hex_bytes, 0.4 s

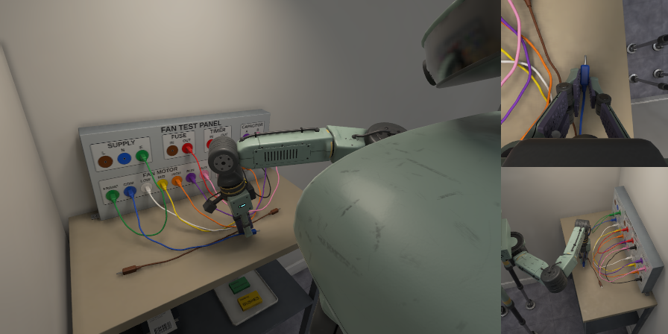R 20 484 564, 27 96 12, 38 0 -92, 12. Base. Camera 529, 3 46 89, 100 -7 0

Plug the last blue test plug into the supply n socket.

7D670B3D08C87EF53AFF5800800800
